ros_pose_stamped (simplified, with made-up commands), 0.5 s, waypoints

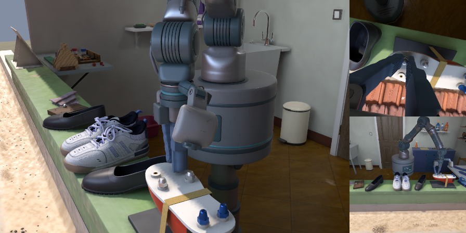R 550 205 143, -2 0 -100, 49 87 0, 12. Base. Camera 1060 598 470, -74 -59 -33, -62 79 -1
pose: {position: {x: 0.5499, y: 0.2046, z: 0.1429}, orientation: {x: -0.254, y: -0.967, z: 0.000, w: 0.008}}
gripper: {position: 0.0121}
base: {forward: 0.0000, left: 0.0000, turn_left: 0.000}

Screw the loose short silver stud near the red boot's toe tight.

pose: {position: {x: 0.5533, y: 0.1972, z: 0.1415}, orientation: {x: -0.746, y: -0.666, z: 0.005, w: 0.001}}
gripper: {position: 0.0091}
base: {forward: 0.0003, left: 0.0001, turn_left: 0.000}
